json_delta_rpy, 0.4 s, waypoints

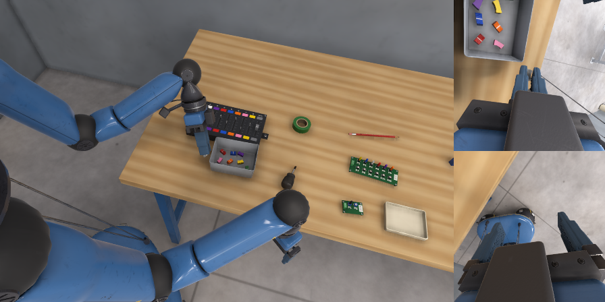R 491 -310 843, 0 0 -100, 0 -100 0, 94. L 487 7 903, -14 -54 -83, -64 -60 49, 10. Camera 216 -433 1660, 35 44 -83, 81 -59 3

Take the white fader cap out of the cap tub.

{"right": {"position": {"x": 0.1, "y": 0.0, "z": 0.0}}, "left": {"position": {"x": -32.1, "y": 11.0, "z": -25.2}, "rotation": {"roll": -1.2, "pitch": 16.3, "yaw": 14.4}, "grip": 0.00}}
